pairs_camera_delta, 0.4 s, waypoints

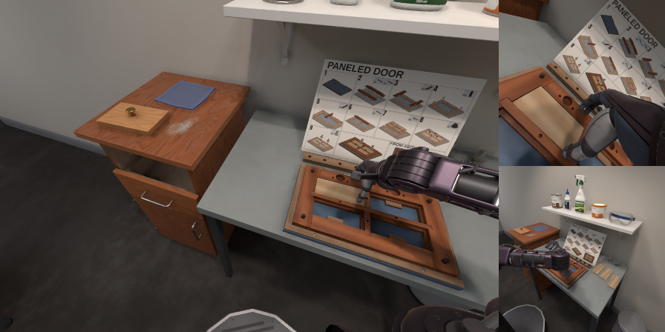R 294 56 545, -1 67 74, 27 -71 65, 63, tips 12 2 104, 20 77 105, 6 78 105, -8 34 55, -18 33 48. Base. Camera 514, 0 -67 -74

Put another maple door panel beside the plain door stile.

position x=-6 y=-16 z=-12 rotation rx=+0.2 ry=-14.9 rz=-17.4 grip=+3 thumb thumb_x=+0 thumb_y=-2 thumb_z=+0 index index_x=+0 index_y=+0 index_z=+0 middle middle_x=+0 middle_y=+1 middle_z=+0 ring ring_x=+0 ring_y=+0 ring_z=+0 little little_x=+0 little_y=+0 little_z=+1
